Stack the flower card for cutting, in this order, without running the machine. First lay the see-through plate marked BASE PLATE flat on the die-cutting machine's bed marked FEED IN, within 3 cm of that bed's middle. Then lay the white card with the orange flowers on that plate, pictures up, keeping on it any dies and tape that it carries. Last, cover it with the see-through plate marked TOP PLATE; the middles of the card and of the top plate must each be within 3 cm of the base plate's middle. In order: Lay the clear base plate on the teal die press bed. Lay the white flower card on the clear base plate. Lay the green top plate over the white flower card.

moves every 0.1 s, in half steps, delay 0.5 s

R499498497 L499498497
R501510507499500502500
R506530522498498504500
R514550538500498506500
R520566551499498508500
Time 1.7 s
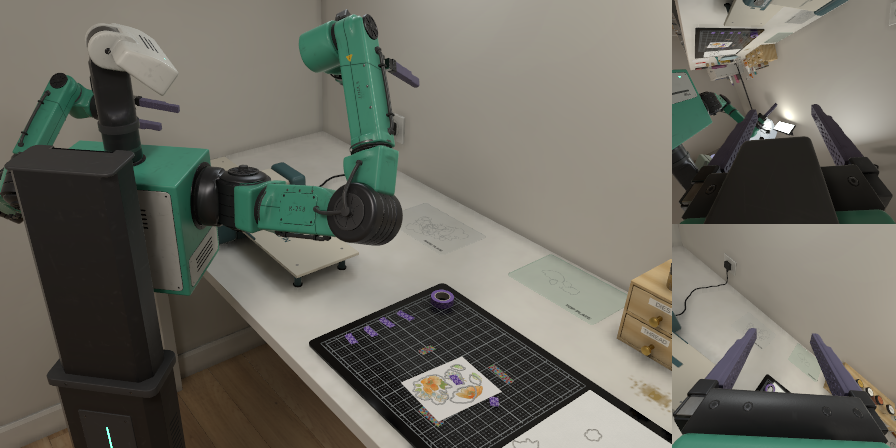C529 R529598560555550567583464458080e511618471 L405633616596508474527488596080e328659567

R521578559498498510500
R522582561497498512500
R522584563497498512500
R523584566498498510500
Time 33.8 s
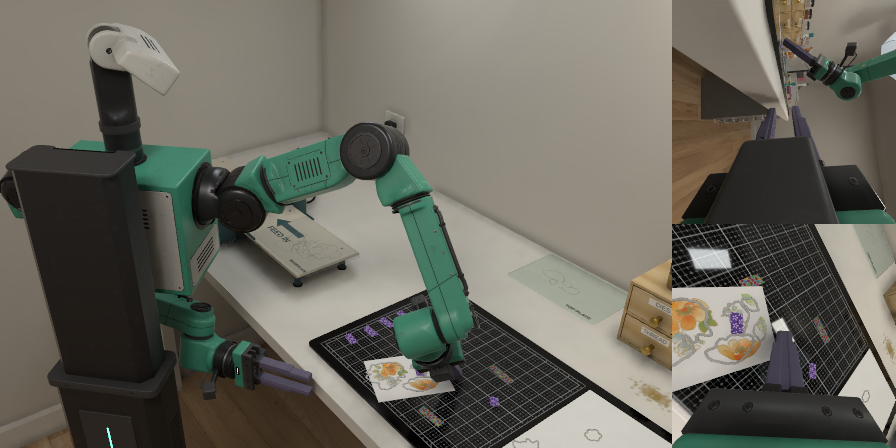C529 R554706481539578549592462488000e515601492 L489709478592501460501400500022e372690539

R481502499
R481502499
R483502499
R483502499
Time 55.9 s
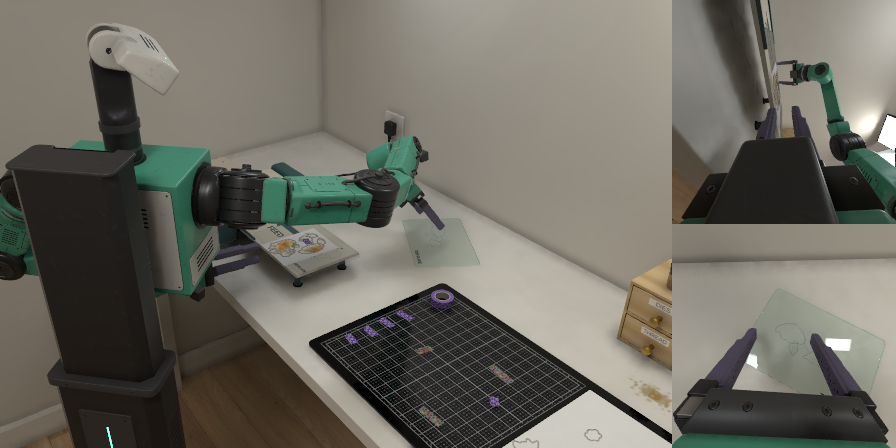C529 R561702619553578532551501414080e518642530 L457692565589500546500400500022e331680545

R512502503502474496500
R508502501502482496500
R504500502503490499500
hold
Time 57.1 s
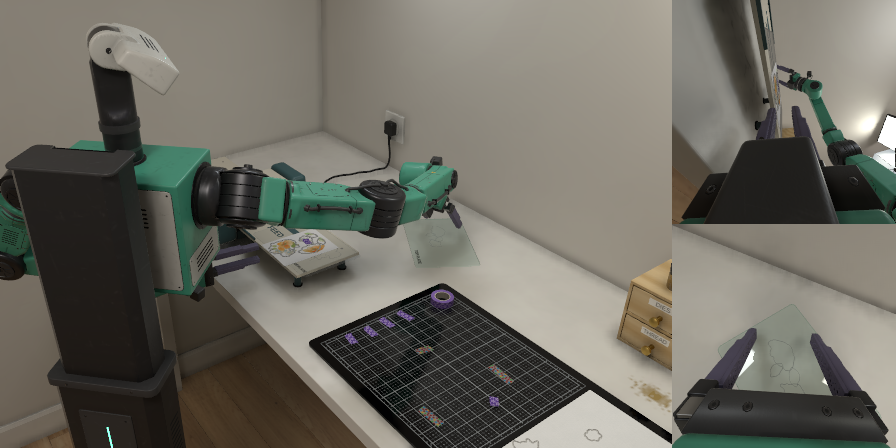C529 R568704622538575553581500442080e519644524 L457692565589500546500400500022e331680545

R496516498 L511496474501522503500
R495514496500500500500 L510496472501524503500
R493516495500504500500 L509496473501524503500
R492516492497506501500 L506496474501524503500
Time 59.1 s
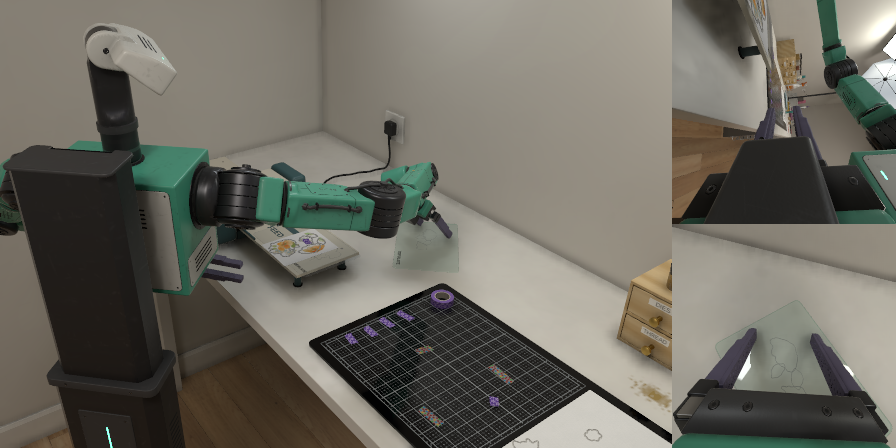C529 R562708617547577544568500427080e520643523 L448691541595505468504400496025e323662560

R480516459492526514500 L508544454496524498500e542532509
R479516450492528514500 L510544454497524497500e543536505
R481516447492528514500 L510542459497522497500e543536500
R485516448492524514500 L510536465500518496500e541530500
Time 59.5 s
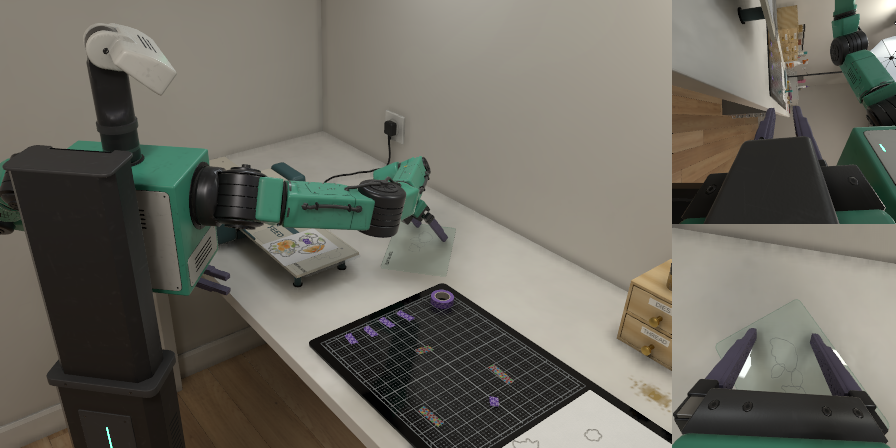C529 R559708613549579536559500419080e520642522 L444695534588506453505400498025e324663560

R488516456495520511500 L507530473500514496500
R493516465497516507500 L506522481501512498500
R497516477 L505510489
hold
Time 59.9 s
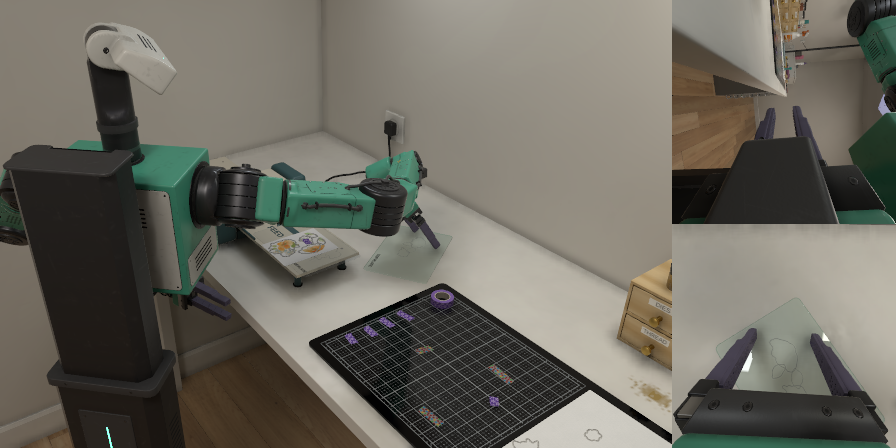C529 R555708605549584523543500410079e521641521 L446705524579502438502400500025e333671561

hold
R501516492498502504500
hold
L504502500
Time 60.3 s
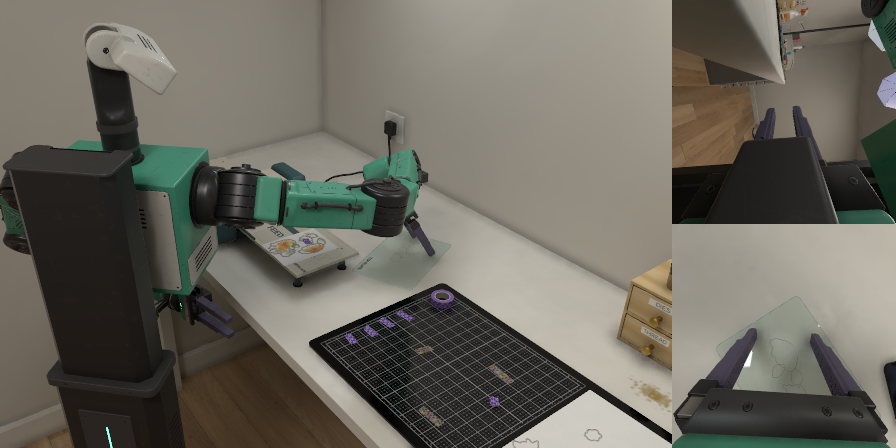C529 R553708598547586517533500406079e522640518 L447710520573500432500400500025e338675560

hold
L504500500
hold
hold
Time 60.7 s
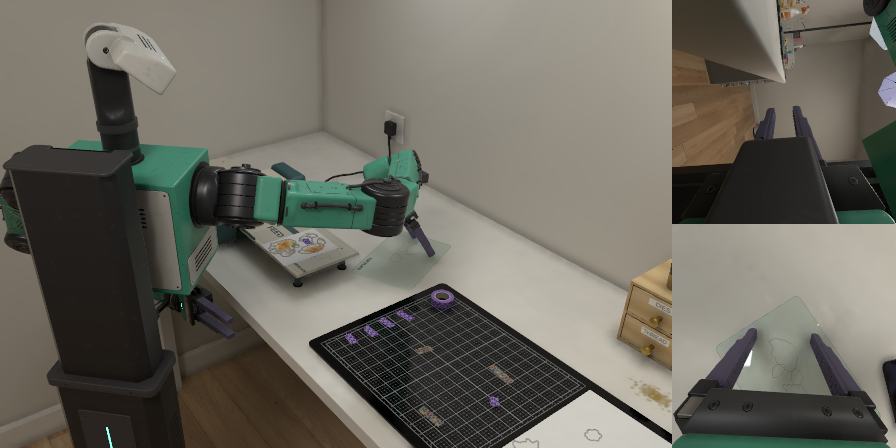C529 R553708598547587517533500406079e522640518 L447710520573500432500400500025e338675560

hold
R498516488497504507500
R497516481496508509500
R495516470496512509500
R494516456497518512500
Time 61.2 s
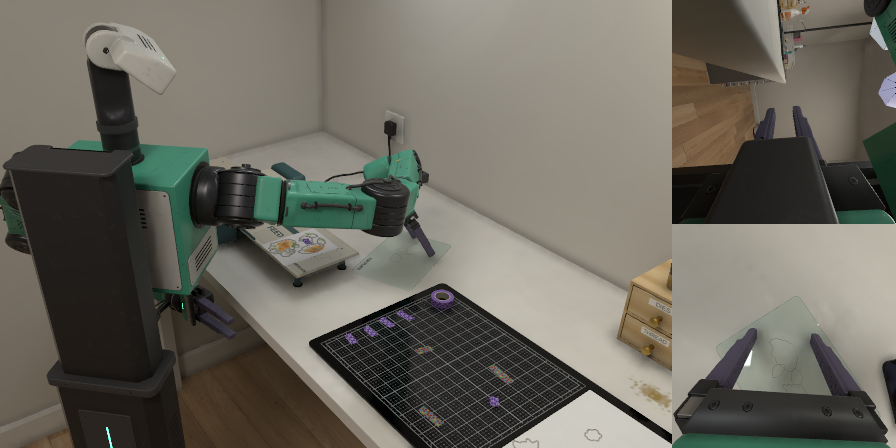C529 R553708598547587517533500406079e522640518 L448710520573500432500400500025e339675560

R492516445497522514500
R489516437496526516500
R483516430497528518500
R478516428497528523500
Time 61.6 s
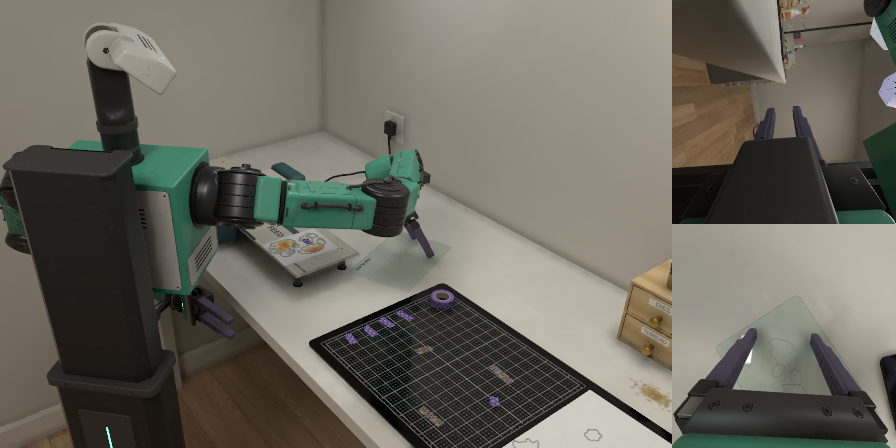C529 R552708595543589513528500404079e522640517 L448710520573500432500400500025e339675560

R471518428498526525500
R463518428500524526500
R450518432501518529500
R441518434500514530500
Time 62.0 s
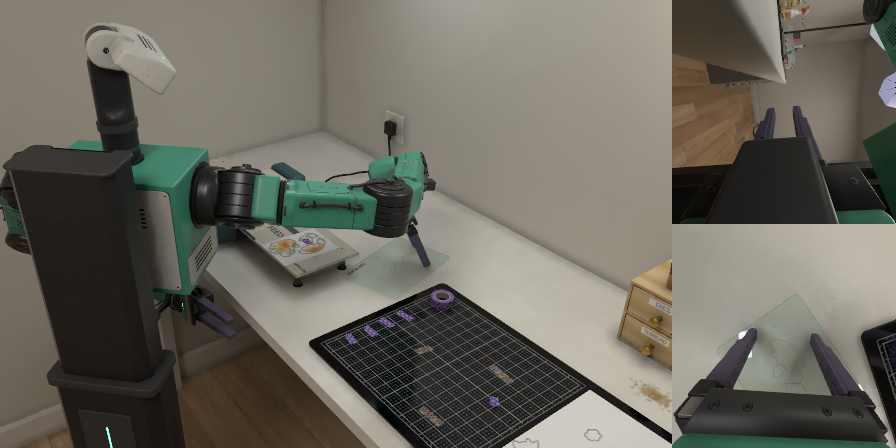C529 R550708584537593505513500401079e523636511 L448710520573500432500400500025e339675560

R431518437501508533500
R424518438503504536500
R419516439503500536500
R417514440503500536500e485472457
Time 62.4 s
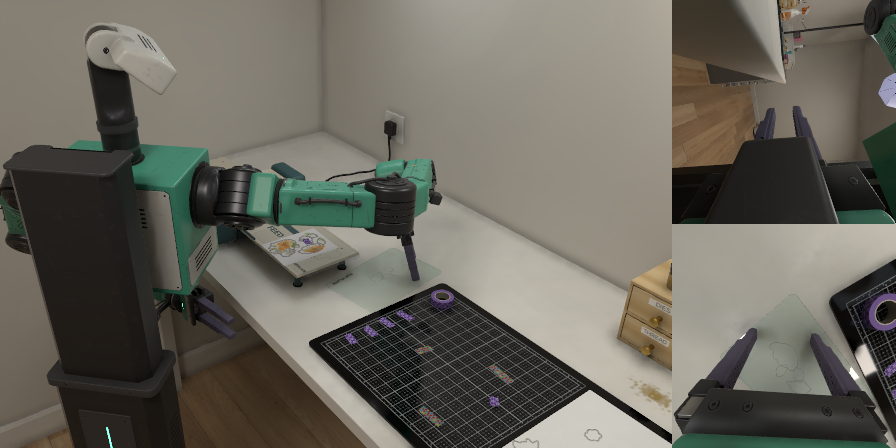C529 R542709570520598500496500400079e523630502 L448710520573500432500400500025e339675560

R415514439503500534500e482476454
R415514439501500533500
R416514442502500531500
R421514446501498529500
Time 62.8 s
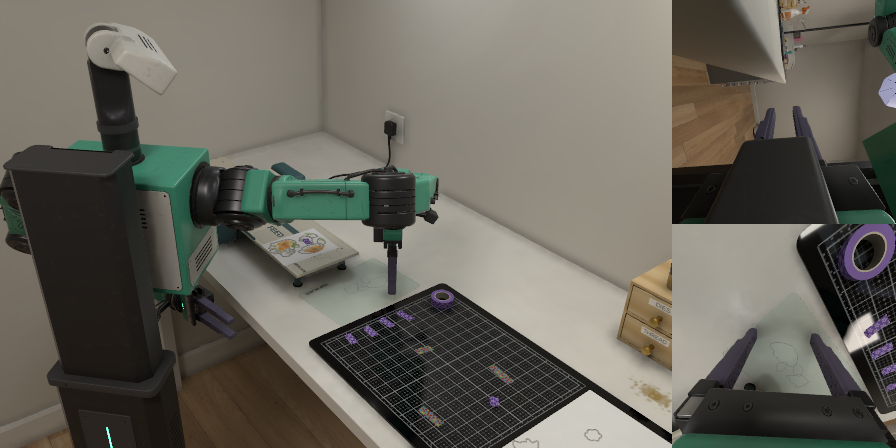C529 R525709556493600501493500400079e521622492 L448710520573500432500400500025e339675560

R430514454502494522500
R441514460501490518500
R454514470501490513500
R466514477501492509500
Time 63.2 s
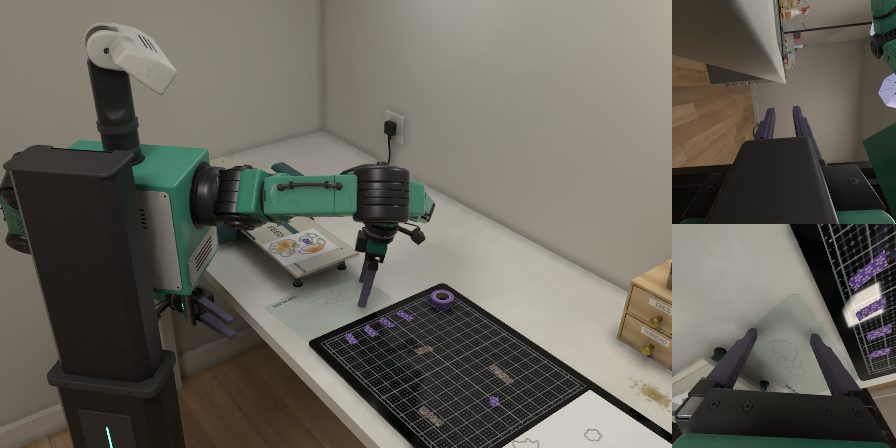C529 R508709545472596502493500400079e517616483 L448710520573500432500400500025e339675560

R479516487
R490516494
hold
hold
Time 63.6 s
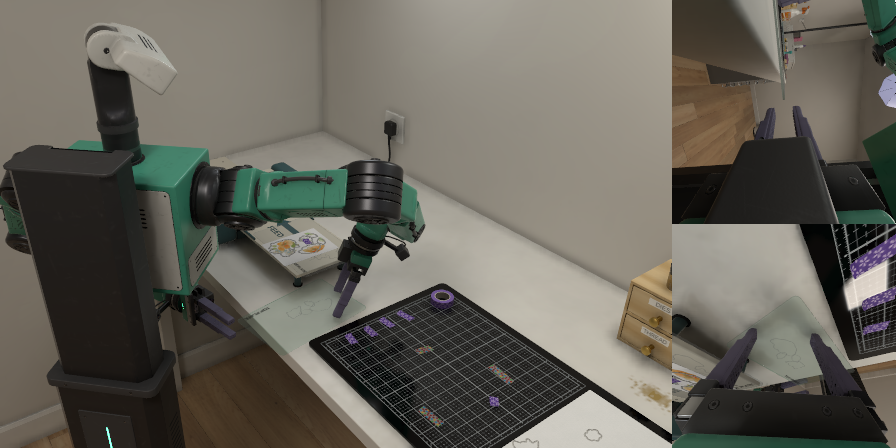C529 R499708539462593501499500400079e514613479 L448710520573500432500400500025e339675560

R493498495 L508500497500498500497
R496482494500498500500 L517500496500494500495
R515468495501498492500 L519498495500492500500
R535466493502498484496 L518498494500492500479
R549476492502496479500e485488483
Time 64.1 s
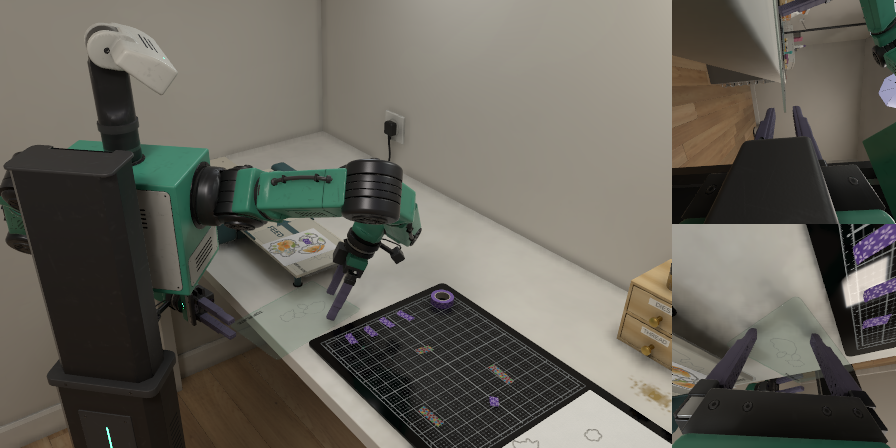C529 R497708538461592500500500400079e514613479 L448710520573500432500400500025e339675560

R556486491503494477494
R560490490503496477500
R560490490502496475500
R560490492502496475500
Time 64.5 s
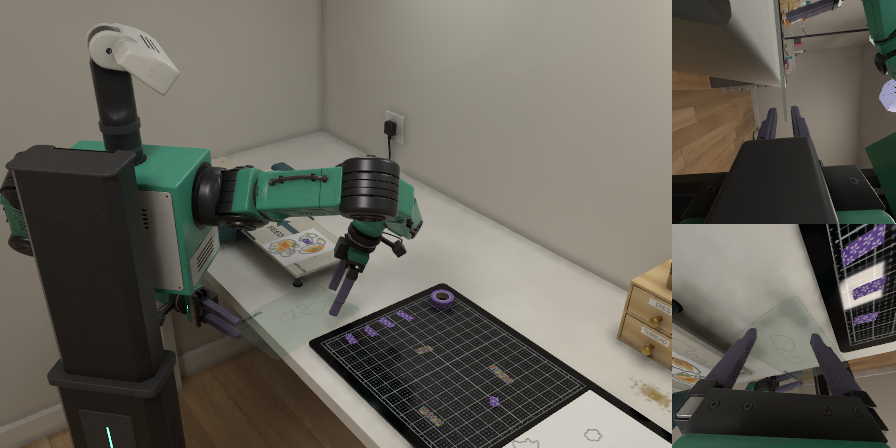C529 R501703537466594500502501400080e511609476 L452710519576500435500400500002e340676559

R560490492502496475496 L500500500
R560488490502496475500 L502488494500500500500
R560488490502496475500 L507476488499500497500
R560488492502496475500e491494490 L517472470497500497500
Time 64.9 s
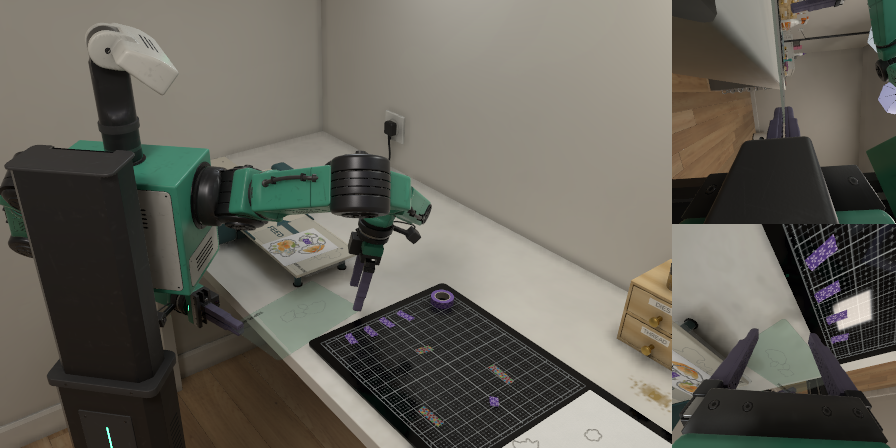C529 R515701535485599501506502400074e509607473 L452709519577500436500400500002e340676559

R560488492504496476497 L530470449496502498500
R561488488504496476500 L541460443496502498500
R560488490502494475500 L540442450497500497500e539498520
R558486491502494475500 L537438463493496491500e531504509
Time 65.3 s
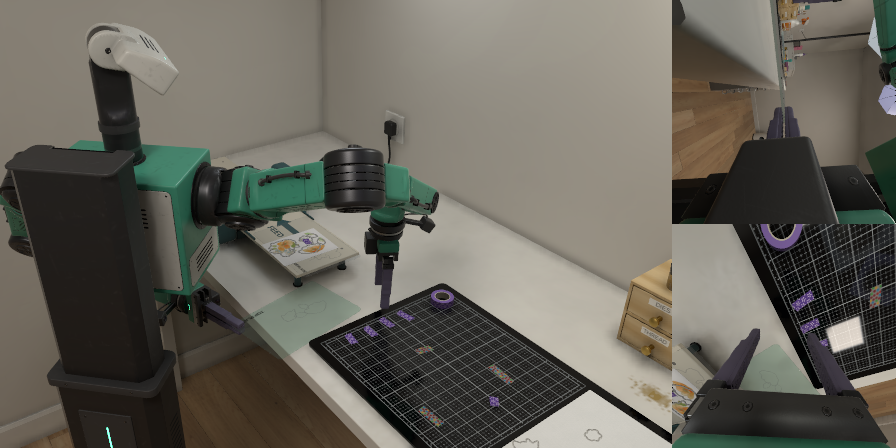C529 R528698533503600502509502400070e506604472 L453707518577500437500400501003e340676560

R557484493502496475496 L534444481493490486500
R558484491503496473500 L530462506495480487500
R558486491502496475500 L528478522499470493500
R555486492503496477500 L528486531500466496500
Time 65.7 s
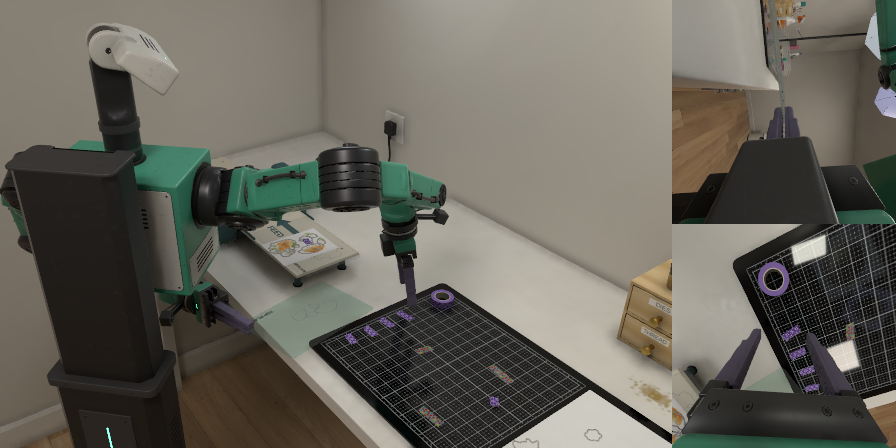C529 R540696531519598505513502401067e505603471 L461699508577497436500400504002e347677562

R551486493503496477497 L528488531502468496500
R540488493501498481500 L528486531502468496500
R528492496501498487500e500504496 L528486531502468496500
R514494497501498492500 L528486531502468496500
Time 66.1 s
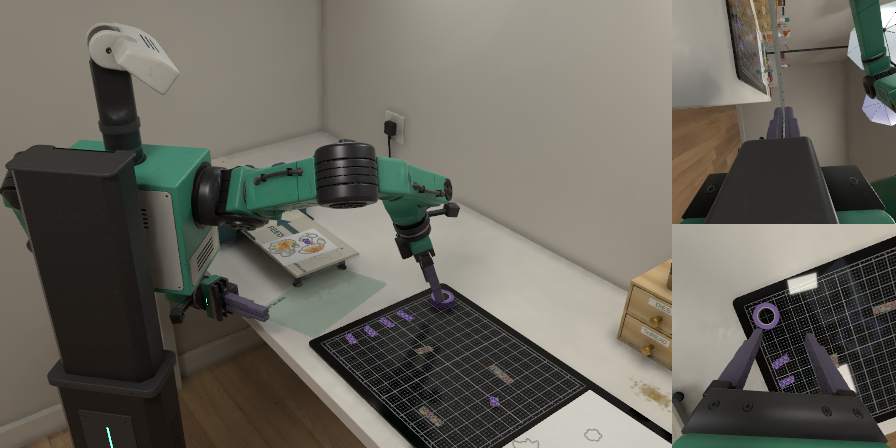C529 R555693530538592507517501401063e504602470 L470690509586489451491401507002e348680559

R503496499502500496500 L526486530502468496500
L523488533501468498500
L520492534501468498500
L513496536502468501500e506518455
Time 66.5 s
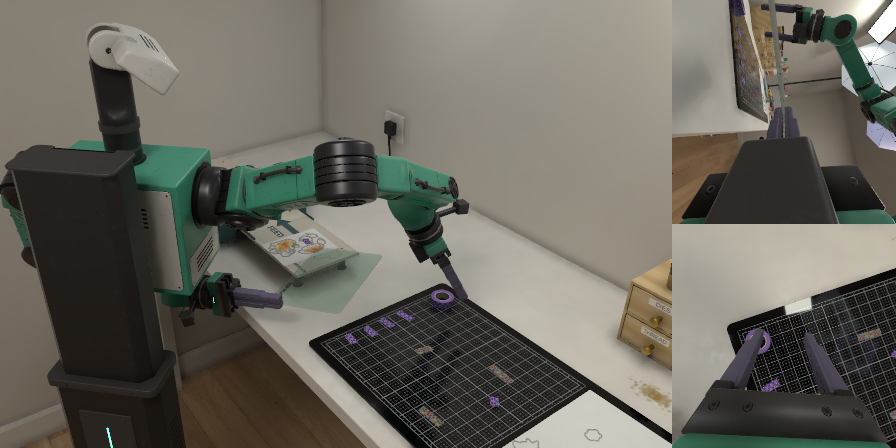C529 R563692529548587509519500402060e503602470 L475688515595488470488401504002e348683554

L508498538502468505500e507512462
L506500539502468505500e510510465
L507500540500468504500e514512460
L507500540500468504500e518512457
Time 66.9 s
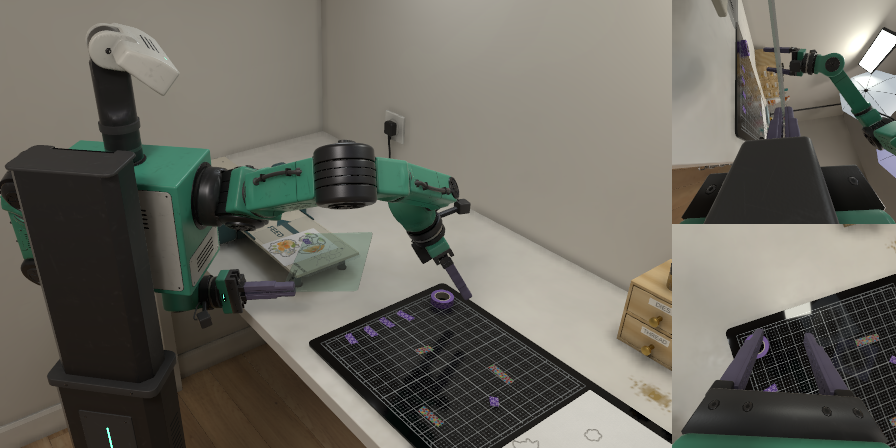C529 R563691529549586510519500402060e503602470 L482686524599487497487401500002e350687545

L508500538500470504500e521510459
L508500538500470504500
L508502538500468506500
R498498499 L513506536498468506500
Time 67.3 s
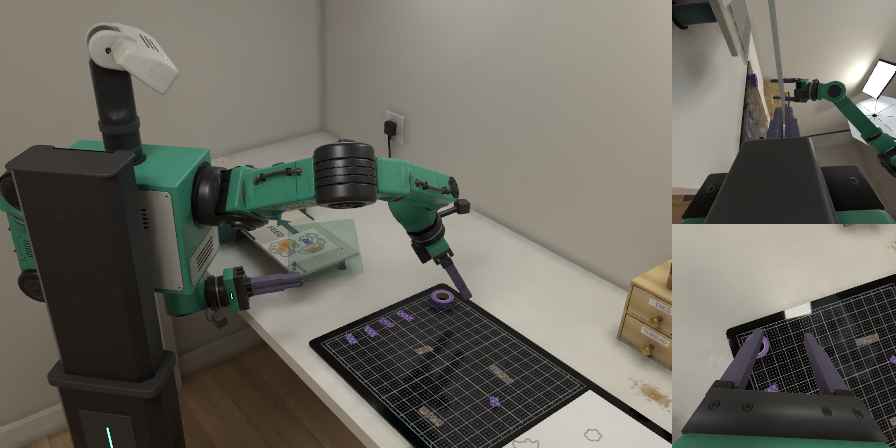C529 R563691529549587510519500402060e503602470 L484686533597492521492400497002e352690537

L517512531497468503500
L520516525497470503500
L519514521497474503500
L515512517497480503500
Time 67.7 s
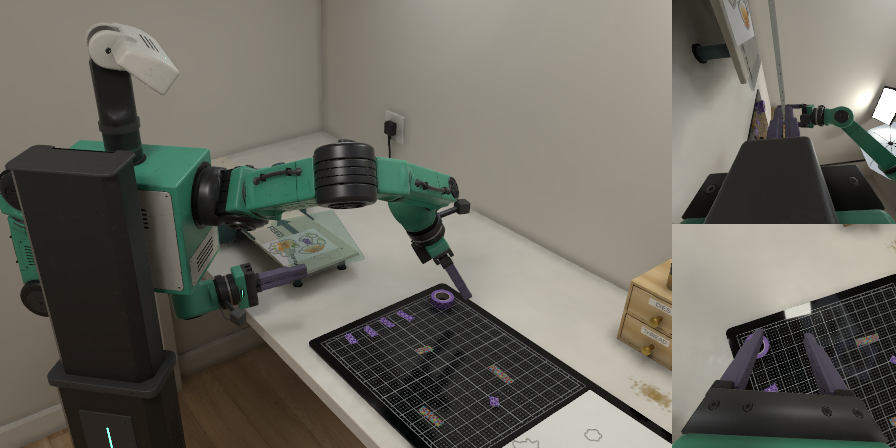C529 R563691529549587510519500402060e503602470 L485686540591495541496400496002e357692528

L508508512497486501500
hold
L499498502
hold
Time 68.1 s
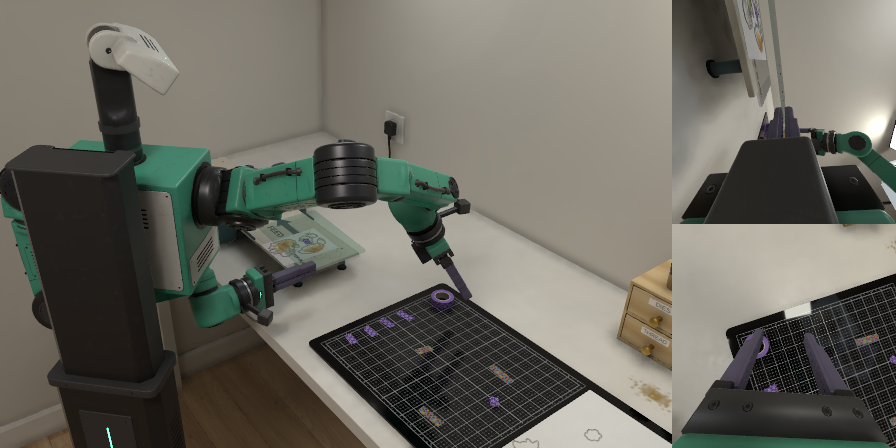C529 R564691529549587510519500402060e503602470 L491690547578499562500400499002e368692518

hold
hold
hold
L496498498
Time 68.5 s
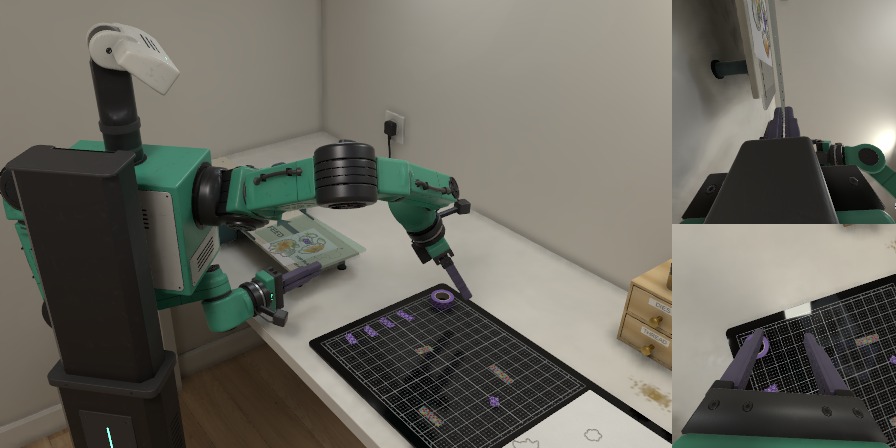C529 R563691529549586510519500402060e503602470 L491691548575500566500400501002e372691516

hold
L496498498
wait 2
L494508500502504501500
L492520499502508501500
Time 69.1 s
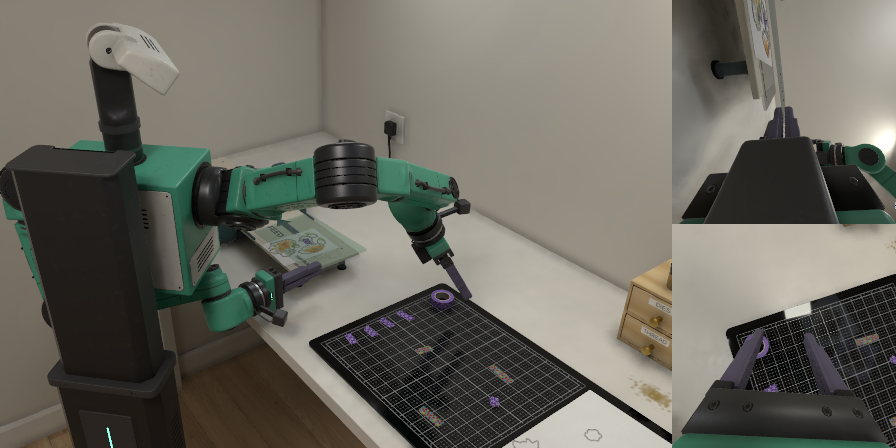C529 R563691529549586510519500402060e503602470 L491691548576500566500400500002e371691516

L494520498
L496516498503502499500
hold
L498502499500502500500
hold
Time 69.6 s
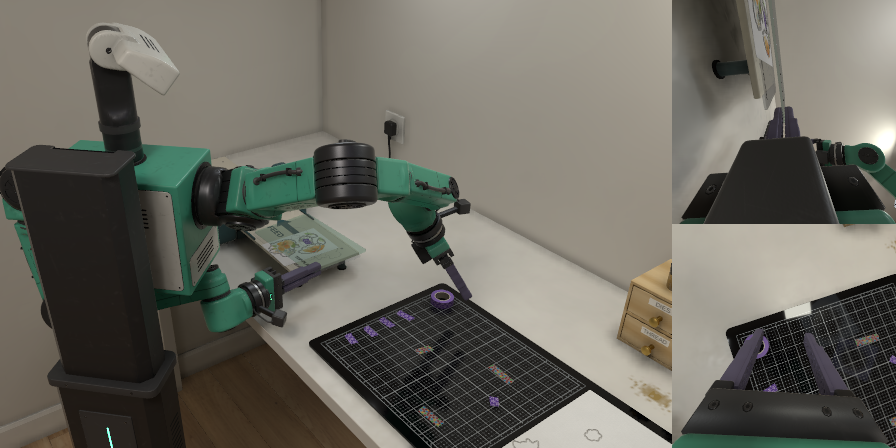C529 R563691529549587510519500402060e503602470 L491693548578500563500400500002e370691517

hold
L500500500498500499514
hold
hold
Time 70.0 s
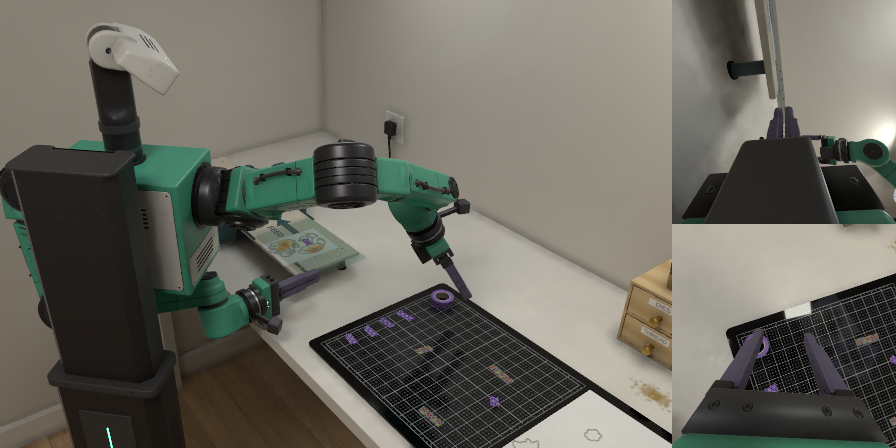C529 R563691529549587510519500402060e503602470 L490695548578500562500400499002e369692518

hold
L494498498
L483498489
L471498475
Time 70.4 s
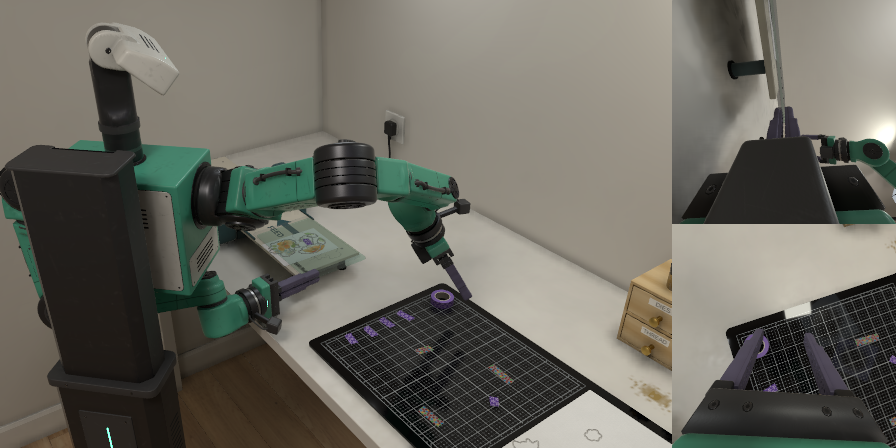C529 R563691529549586510519500402060e503602470 L490696548578500562500400500016e369692518

L461498464
L457496458500502500511
L458486455500514500500
L460478449500526500523
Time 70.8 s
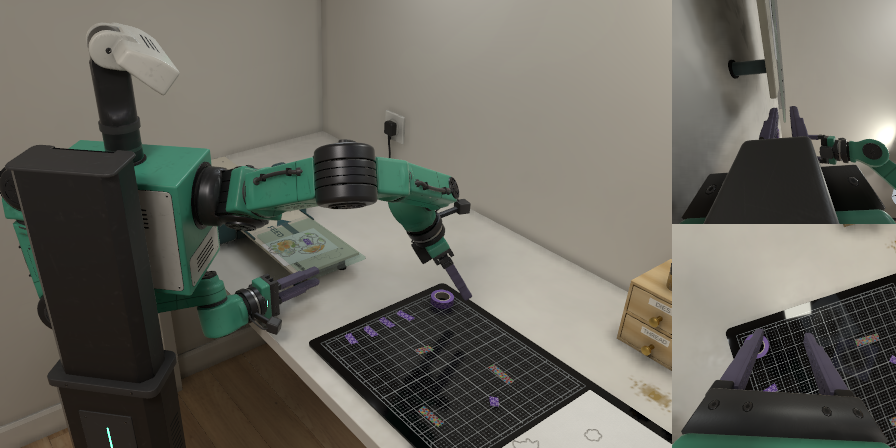C529 R563691529549587510519500402060e503602470 L489696547579500562500400500016e368692517

L462474450501530498500
L466472451501530498505e448494537
L476476460501526498500e461494536
L484484472501518498500
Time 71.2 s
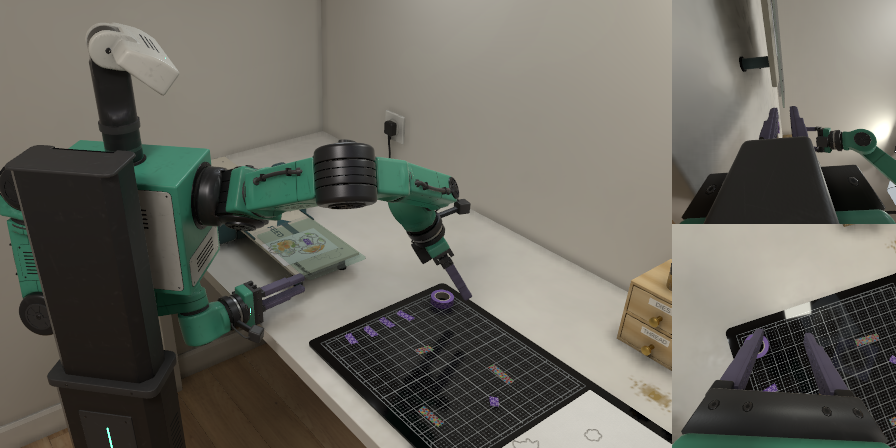C529 R563691529549587510519500402060e503602470 L480694536583501556501400501038e358691515

L492492484500510500500
L496496494
hold
hold
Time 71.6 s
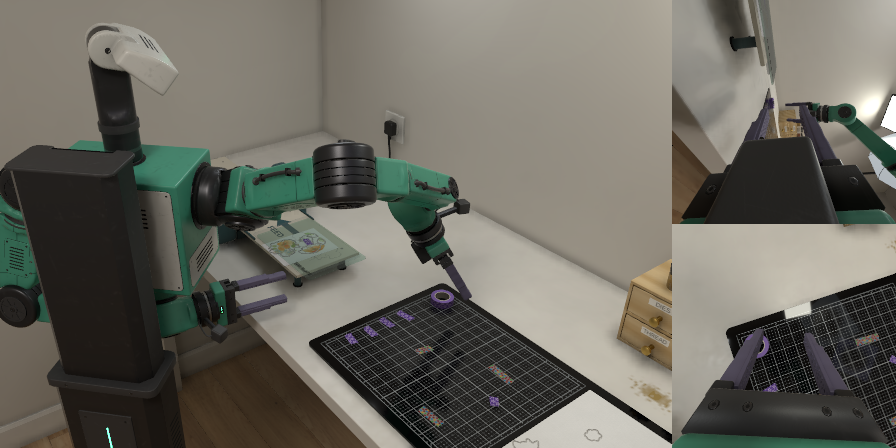C529 R563691529549586510519500402060e503602470 L473689527592500538500400501044e346690521

hold
hold
L499500502
hold
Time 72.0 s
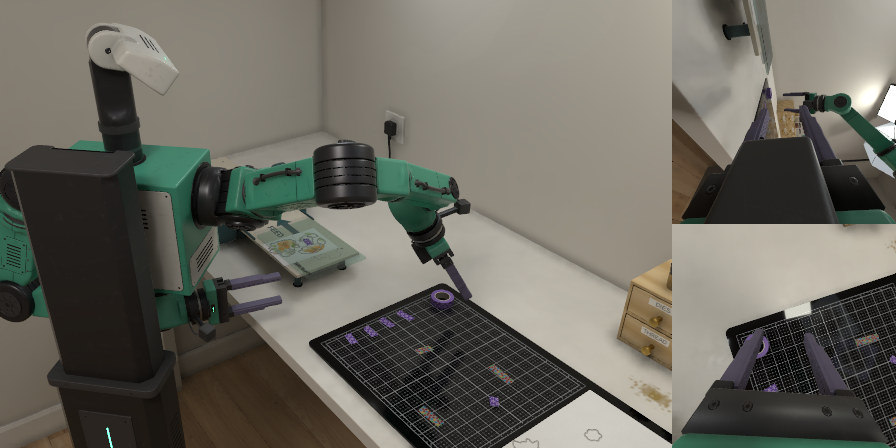C529 R563691529549586510519500402060e503602470 L473688525593501536500400501044e344689523

hold
hold
hold
hold
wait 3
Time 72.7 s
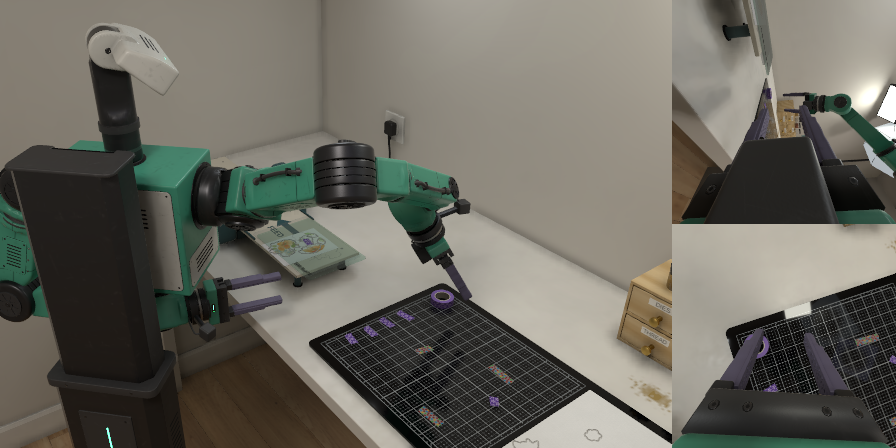C529 R563691529549586510519500402060e503602470 L473688526593500536500400501044e345689523

hold
hold
hold
hold
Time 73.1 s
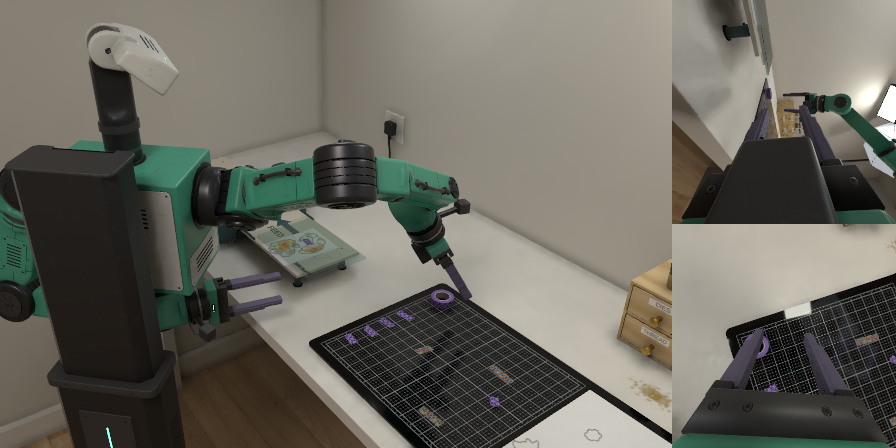C529 R563691529549586510519500402060e503602470 L473688526593500536500400501044e345689523

hold
hold
hold
hold
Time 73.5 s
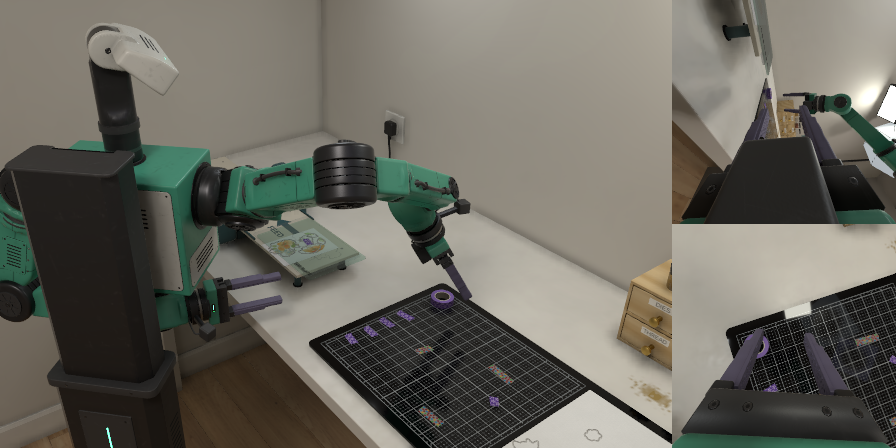C529 R563691529549586510519500402060e503602470 L473688526593500536500400501044e345689523

done
